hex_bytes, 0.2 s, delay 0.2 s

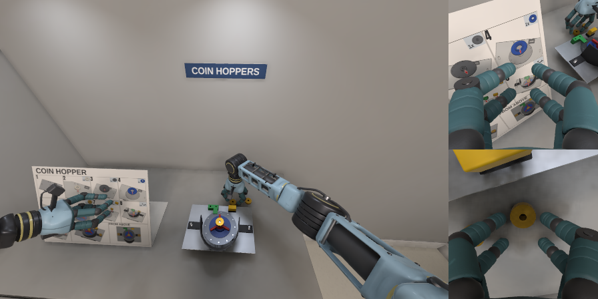R 48 644 435, 0 100 0, -95 0 31, 39, tips 19 -28 131, 19 28 131, -19 28 131, -19 -27 131. L -369 435 265, 46 57 68, 83 0 -56, 18, tips 18 17 130, 19 -17 131, -19 -17 131, -19 17 131. Base. Camera 664, 0 63 78, 100 0 0

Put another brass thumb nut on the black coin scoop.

7FE7FE812800800800E978007B880180083D8018008438018007BB801800800800800800800D5B800800800800800800800800800800800800800800800
